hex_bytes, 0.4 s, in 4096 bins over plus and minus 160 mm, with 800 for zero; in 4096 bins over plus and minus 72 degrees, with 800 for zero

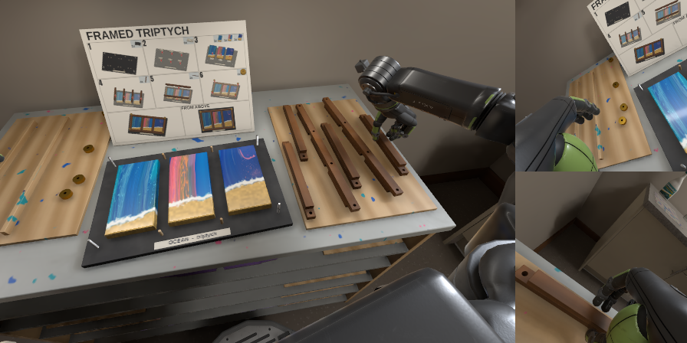R 360 458 517, 0 100 0, 99 0 17, 30, tips 15 25 124, 23 69 125, 6 69 125, -10 40 67, -21 39 60. L -406 283 208, 0 100 1, 37 1 -93, 96, tips 15 15 122, 21 -108 123, 4 -109 124, -12 -110 120, -28 -107 100. Base. Head -23 50. Camera 497, 0 77 64, 100 0 0

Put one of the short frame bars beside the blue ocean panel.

80280983B800800800B507FF8218008007E38008007DF800800800800800800800800800800800800800000800800800800800800800800800800800800800800800800800800800800
